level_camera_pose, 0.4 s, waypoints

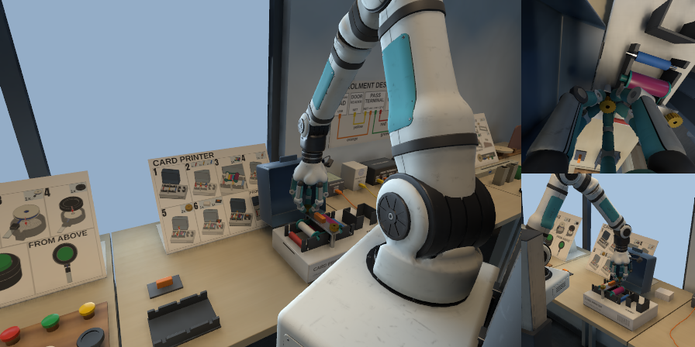R 149 425 794, 0 100 0, -16 0 -99, 24, tips 0 -20 147, 19 -6 147, 11 16 147, -12 16 147, -20 -7 147. Base. Camera 567, 0 37 93, 100 -1 0
R537606448500600500484500401024t500500500i500500500m500500500r500500500l500500500 B500500500

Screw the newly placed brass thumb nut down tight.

R537606448500600500424500435006t500510495i488504493m492489494r507489494l512503494
